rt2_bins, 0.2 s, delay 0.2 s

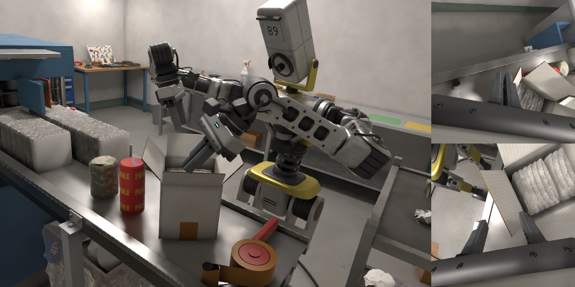R 413 -163 260, -18 28 -94, 85 53 0, 56. L 606 65 263, 43 -45 -78, -41 -87 27, 3. Base. Camera 1035 467 541, -74 -58 -36, -64 76 10

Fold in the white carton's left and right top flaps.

0 136 137 111 128 128 128 128 117 118 110 128 128 128 240 128 128 128
